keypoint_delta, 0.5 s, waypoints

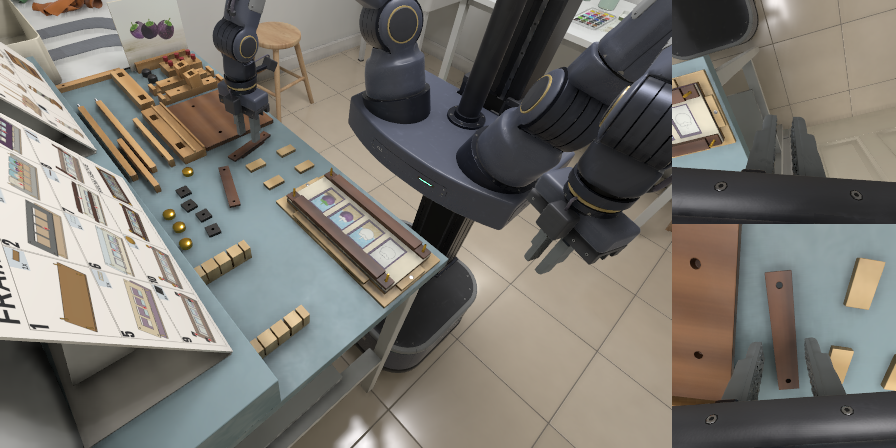R -172 586 766, 1 100 0, 83 -1 -56, 36. L 315 419 304, -1 100 -1, 37 0 -93, 13. Base. Camera 634, 5 77 64, 100 -7 0

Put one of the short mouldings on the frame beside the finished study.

R501535500499499499499500499 L500500500 B500500500
